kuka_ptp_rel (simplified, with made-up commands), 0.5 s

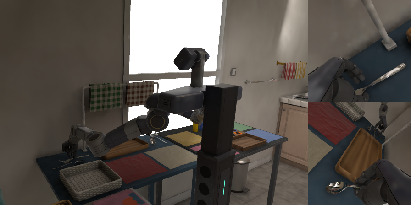R joints 35 65 -62 50 93 -83 -79, 585 -192 77, 2 7 -100, 8 99 7, 0, tips 14 44 123, 22 51 126, 4 51 125, -12 46 122, -27 53 109. L joints 48 65 -78 53 59 -45 7, 668 369 29, 3 0 -100, -100 -2 -3, 27, tips 15 -25 124, 23 -67 126, 6 -68 125, -10 -40 66, -22 -39 60. Torso joints 566. Base. Camera -714 974 706, 72 -66 -22, -67 -74 4

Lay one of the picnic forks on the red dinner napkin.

R: SET_little({little_x -0.1, little_y 1.3, little_z 0.0})
L: PTP_REL {A1 -0.67, A2 -1.26, A3 0.06, A4 -1.72, A5 -0.26, A6 1.60, A7 -0.94}
L: GRIP(14.9)
L: SET_thumb({thumb_x 0.4, thumb_y -4.5, thumb_z -1.1})
L: SET_index({index_x 0.5, index_y 3.7, index_z -0.9})
L: SET_middle({middle_x 0.0, middle_y 3.5, middle_z -1.4})
L: SET_ring({ring_x 0.0, ring_y 0.0, ring_z -2.8})
L: SET_little({little_x 0.6, little_y 0.1, little_z -1.3})
